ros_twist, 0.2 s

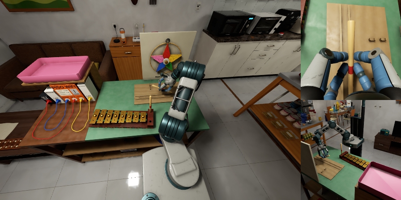R 656 9 109, 13 51 -85, 73 -63 -27, 20, tips 0 -19 157, 20 0 157, 0 20 158, -20 0 157. Base. Camera 17 157 725, 64 -5 -77, -8 -100 0

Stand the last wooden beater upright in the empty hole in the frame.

twist: {linear: {x: -0.188, y: 0.001, z: 0.061}, angular: {x: 0.71, y: 0.05, z: 0.05}}
gripper: {position: 0.005}
thumb: {thumb_x: 0.000, thumb_y: 0.000, thumb_z: 0.000}
index: {index_x: 0.000, index_y: 0.000, index_z: 0.000}
middle: {middle_x: 0.000, middle_y: 0.000, middle_z: 0.000}
ring: {ring_x: 0.000, ring_y: 0.000, ring_z: 0.000}
cmd_vel: {linear: {x: 0.000, y: 0.000}, angular: {z: 0.00}}
